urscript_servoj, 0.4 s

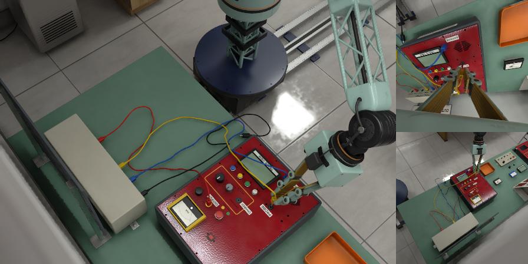R joints -61 63 52 -33 67 99, 690 843 175, 45 -21 -87, 41 91 0, 12. Torso joints 156. Base. Camera 1180 1069 1356, -32 -39 -87, -78 63 1
servoj([-1.0642, 1.0950, 0.9025, -0.5721, 1.1676, 1.7257])
rq_move(238)
set_torso([0.156])
set_base([0.000, 0.000, 0.0000])

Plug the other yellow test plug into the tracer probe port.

servoj([-1.0650, 1.0978, 0.9084, -0.5742, 1.1607, 1.7313])
rq_move(255)
set_base([0.000, 0.000, 0.0003])
